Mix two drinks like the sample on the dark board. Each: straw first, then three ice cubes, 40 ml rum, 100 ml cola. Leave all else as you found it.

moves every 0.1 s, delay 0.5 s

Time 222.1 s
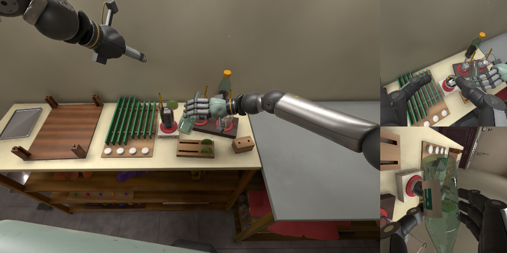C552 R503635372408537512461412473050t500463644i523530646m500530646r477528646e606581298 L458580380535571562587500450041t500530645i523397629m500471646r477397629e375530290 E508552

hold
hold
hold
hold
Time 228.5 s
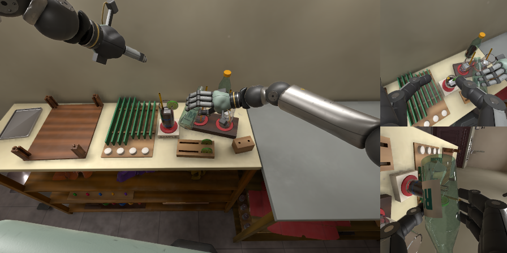C552 R508622376408537512461410479050t500463644i523530646m500530646r477528646e609575298 L458580380535571562587500450041t500530645i523397629m500471646r477397629e375530289 E508552

R545475530517508487500
R548483532519509486500
R549494533520509485500
R547504532520509484500
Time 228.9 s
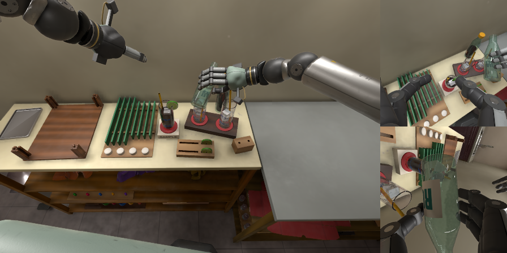C552 R520604385413544523450419469050t500463644i523530646m500530646r477528646e616560296 L458580380535571562587500450041t500530645i523397629m500471646r477397629e375530289 E508552

R544515529520509484500e504502497
R540526526520510485500
R531538519518509487500
R522549513515507488500
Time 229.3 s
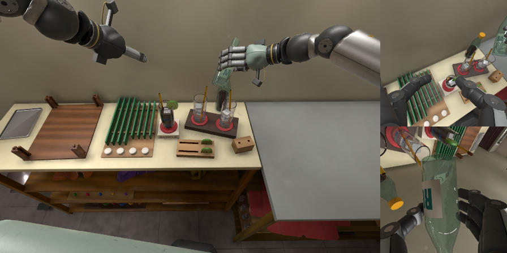C552 R540595399427551546432441457050t500463644i523530646m500530646r477528646e620553293 L458580380535571562587500450041t500530645i523397629m500471646r477397629e375530290 E508552

R513556507513506490500
R506560503511505492500e487536506
R502563500508504494500
R499560499507503495500
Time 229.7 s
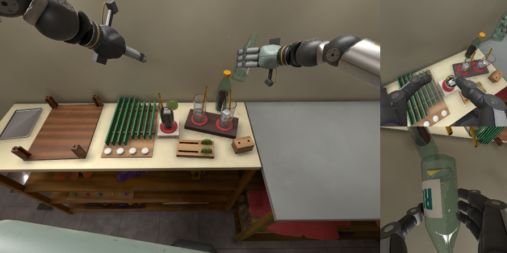C552 R558604413447548570416471455050t500463644i523530646m500530646r477528646e622557291 L458580380535571562587500450041t500530645i523397629m500471646r477397629e375530290 E508552

R499560497505502496500
R499554496504502498500
R499540497503501499500
R499528497
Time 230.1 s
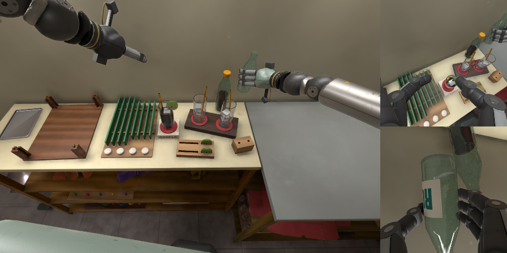C552 R564628417459541581409491459050t500463644i523530646m500530646r477528646e618571292 L458580380535571562587500450041t500530645i523397629m500471646r477397629e374530289 E508552

R499517498
R499513498
R500507498
hold
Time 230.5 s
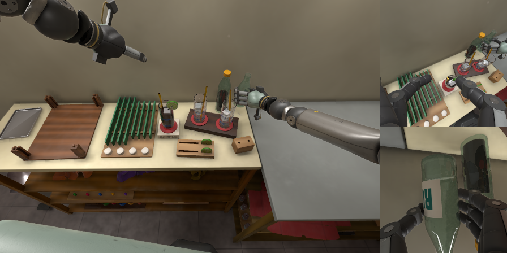C552 R564652417464537585408499461050t500463644i523530646m500530646r477528646e609587293 L458579380535571562587500450041t500530645i523397629m500471646r477397629e375530289 E508552

hold
hold
hold
hold
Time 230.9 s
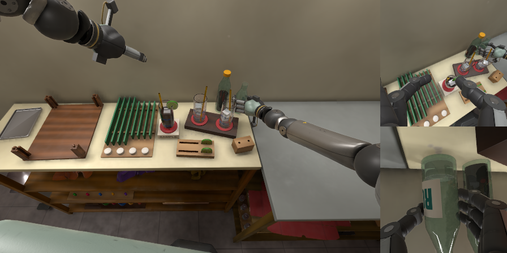C552 R564661417464537586408499461050t500463644i523530646m500530646r477528646e605591293 L458579380535571562587500450041t500530645i523397629m500471646r477397629e375530289 E508552

hold
R501497499
hold
hold
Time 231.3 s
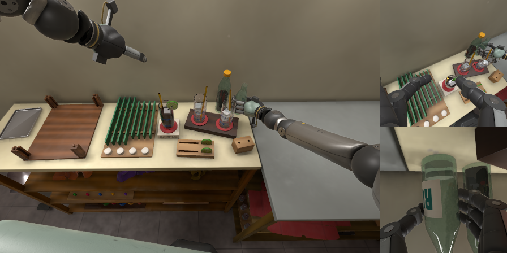C552 R564661417464537586408499461050t500463644i523530646m500530646r477528646e605591293 L458579380535571562587500450041t500530645i523397629m500471646r477397629e375530289 E508552

hold
R500499498t500518496i500490498m500490498r500491498 Lt500504500m500496500
Rt500499500i500499500m500499500r500499500
Ri500501500m500501500r500501500 Lt500504500
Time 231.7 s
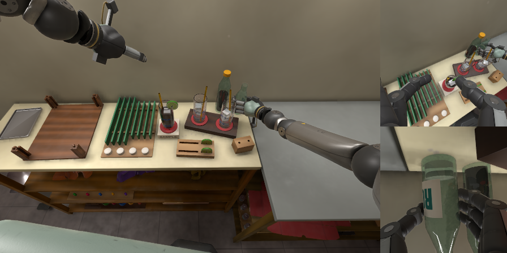C552 R564660417464537586408499461050t500463644i523530646m500530646r477528646e605591293 L458579380535571562587500450041t500530645i523397629m500471646r477397629e375530289 E508552

hold
Rt500501500i500501500m500501500r500501500
Rt500500499i500501500m500501500r500501500
Rt500496500i500506500m500506500r500505500
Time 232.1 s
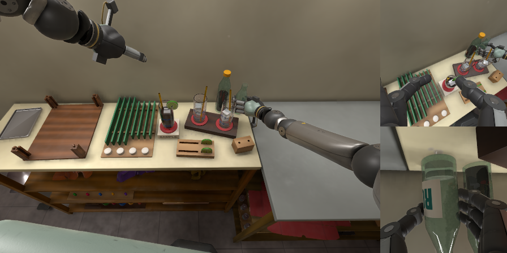C552 R564661417464537586408499461050t500462644i523531646m500530646r477528646e605591293 L458579380535571562587500450043t500531645i523397629m500470646r477397629e375530289 E508552

Rt500492500i500511500m500512500r500514500
Rt500488500i500513500m500514500r500516500
Rt500488500i500513500m500513500r500516500
Rt500492500i500509500m500509500
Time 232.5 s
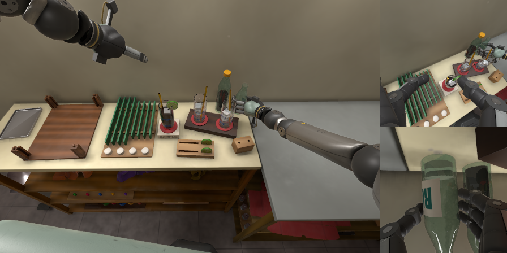C552 R564661417464537586408499461054t500460645i523532647m500532647r477530646e605591293 L458579380535571562587500450048t500534645i523397629m500468646r477397629e375530289 E508552

Rt500496500
Rt500500501
Rt500501500
R503497493 L507501501
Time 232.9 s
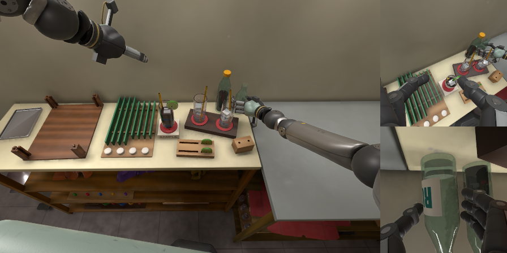C552 R564660418464537586408499461073t500452645i523543647m500543647r477542647e605591293 L458579380535571562587500450049t500534645i523397629m500468646r477397629e375530290 E508552

R507494483e516491493 L517505506501499500500
R512492474 L531508513
R513491470 L545510518501498501500
R512490470500498501500 L554512522502497501500
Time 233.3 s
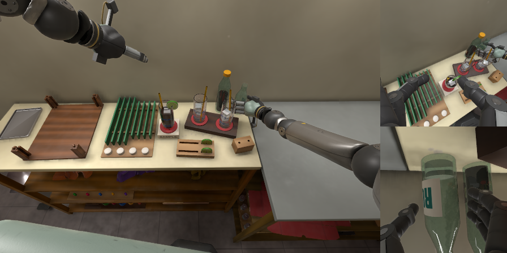C552 R564660417464537586408499461085t500447645i523549647m500550647r477549647e605591293 L458579380535571562587500450049t500534645i523397629m500468646r477397629e375530290 E508552

R509486473502493502500 L558511524502497500500
R505484467504487504500 L558511525502497500500e557493539
R501483455506481505500 L556510524502496500500
R498484444506477506500 L556510524503496500500
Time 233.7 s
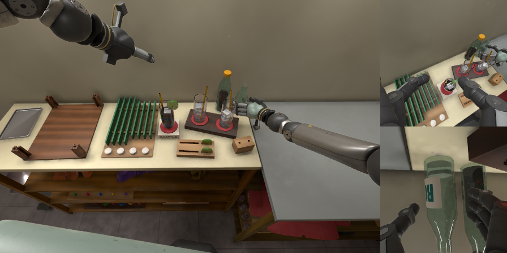C552 R568658410464537586408499461084t500448645i523549647m500550647r477549646e616587288 L468583385534570562587501452049t500534645i523397629m500468646r477397629e384527300 E508552

R496487437507476507500 L558510525503496500500
R494490436507476507500e515496478 L557512525503496500500
R492492435507477506500 L556514525503496500500
R491491437506479505500 L554519525503496500500
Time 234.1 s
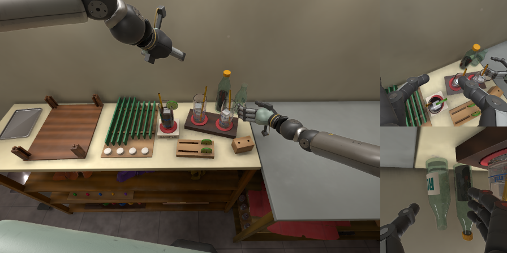C552 R570652396452532581414498450084t500448645i523549647m500550647r477549646e627583278 L491588396530569565590503456049t500534645i523397629m500468646r477397629e407524317 E508552

R491492439505481505500 L551523524503495500500
R493492449504485504500 L542527519503495500500
R494493460503489503500 L531531514503496500500
R496495475502493502500 L516531508502497501500
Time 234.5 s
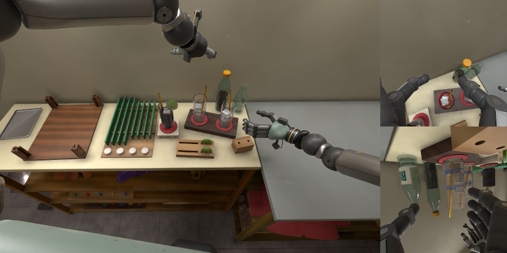C552 R568647370425519563436497423084t500448645i523549647m500550647r477549646e635579267 L516593408526567569592504461049t500534645i523397629m500468646r477397629e435528327 E508552

R497498489 L504528504
R497499498 L498519501
L497509500
hold
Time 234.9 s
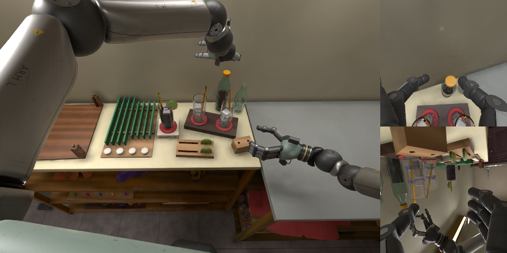C552 R565644346411511544456499410084t500448645i523549647m500550647r477549646e639577258 L537604418521565573594506468049t500534645i523397629m500468646r477397629e460539328 E508552

hold
hold
hold
hold
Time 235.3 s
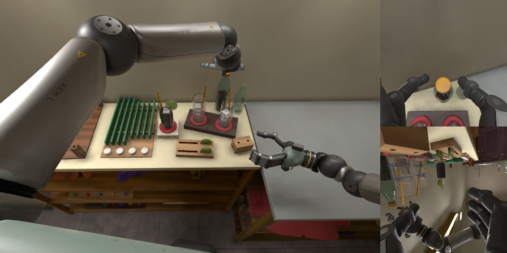C552 R564643341409509540460500408084t500448645i523549647m500550647r477549646e640577257 L540615420519564574595507469049t500534645i523397629m500468646r477397629e465545328 E508552

R497499500 L496498499
hold
R498499499
hold
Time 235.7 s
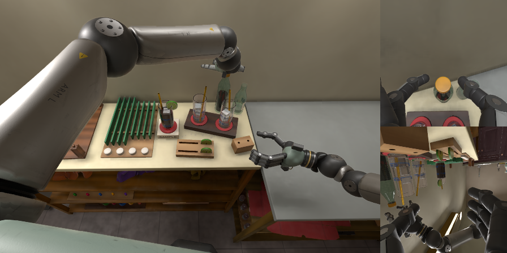C552 R564643341409509540460500408084t500448645i523549647m500550647r477549646e639577258 L540615420519564574595507469049t500534645i523397629m500468646r477397629e465545328 E508552

hold
L499508498500500499500
L499518499
L498520499
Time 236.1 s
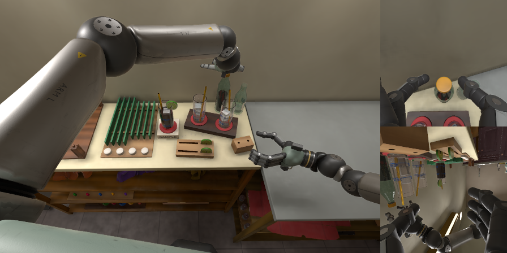C552 R564643342409509540460500408084t500448645i523549647m500550647r477549646e639577258 L540615420519564574595507469049t500534645i523397629m500468646r477397629e464544328 E508552

L498516499
L499508499
L499502498
hold
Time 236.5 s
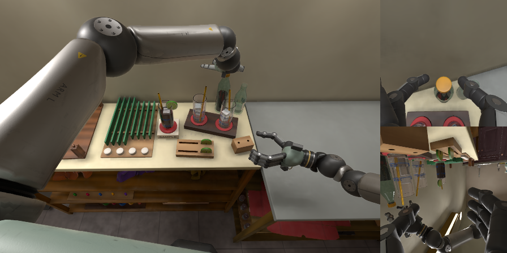C552 R564643342409509540460500408084t500448645i523549647m500550647r477549646e639577258 L540618420519564574595507469049t500534645i523397629m500468646r477397629e464547328 E508552

hold
Lt500499500m500501500
Lt500495500m500504500
Lt500492500m500508500
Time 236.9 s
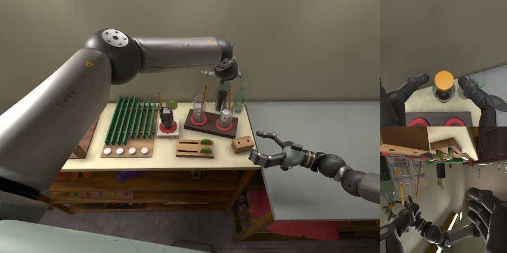C552 R564643342409509540460500408084t500448645i523549647m500550647r477549646e639577258 L540623420519564574595507469049t500534645i523397629m500468646r477397629e465550328 E508552

Lt500489500m500511500
Lt500489500m500511500
Lt500489500m500511500
Lt500494498i500502502m500509497r500502502
